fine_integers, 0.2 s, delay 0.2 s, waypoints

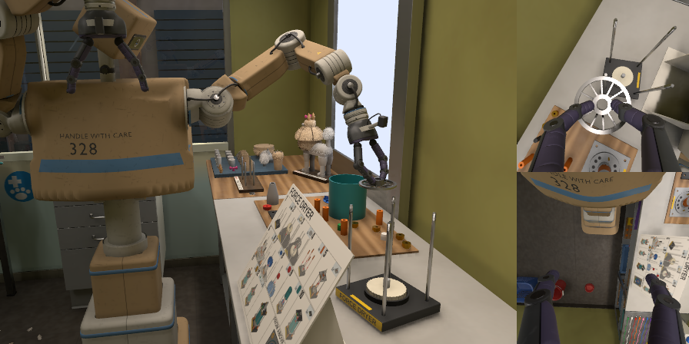R 281 45 522, 0 0 -100, 0 100 0, 126, tips 0 -74 146, 0 74 147. L 256 663 276, 38 21 -90, 47 -88 -1, 22, tips 0 19 146, 0 -20 146. Base. Camera 1251 202 576, -95 16 -26, 17 99 -2
28082,4528,52205,-11,31388,-47,12610,0,-7439,14612,0,7363,14674,25559,66313,27633,-28653,-7164,-6604,2223,0,1912,14570,0,-1971,14589,0,0,0

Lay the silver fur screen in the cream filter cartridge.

28063,4533,52218,2,31426,-9,12610,0,-7436,14613,0,7360,14675,31033,65314,28673,-29159,-5905,-6831,726,0,387,13969,0,278,13687,3,43,-9
